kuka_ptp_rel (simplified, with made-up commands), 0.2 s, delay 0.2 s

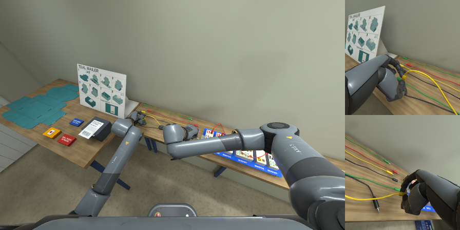R joints 56 39 -87 117 31 -115 133, 467 -95 57, 1 -17 -98, 70 -70 13, 0, tips 11 41 107, 25 56 109, 6 45 63, -14 43 56. L joints 0 17 -19 110 -2 -55 68, 590 175 65, 33 -45 -83, -87 -49 -8, 0, tips 17 -35 107, 25 -57 109, 6 -45 64, -14 -43 57. Torso joints 721. Base. Head 0 48. Camera 129 0 624, 67 0 -74, 0 -100 0

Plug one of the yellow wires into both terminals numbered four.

R: PTP_REL {A1 4.61, A2 -1.72, A3 -6.87, A4 -2.83, A5 4.93, A6 2.94, A7 -1.95}
R: SET_thumb({thumb_x 0.3, thumb_y 0.5, thumb_z 0.2})
R: SET_middle({middle_x 0.0, middle_y 0.0, middle_z 1.8})
R: SET_ring({ring_x -0.1, ring_y -1.2, ring_z 1.3})
L: PTP_REL {A1 -1.12, A2 0.14, A3 -1.50, A4 0.39, A5 -1.04, A6 -0.20, A7 8.67}
L: GRIP(0.4)
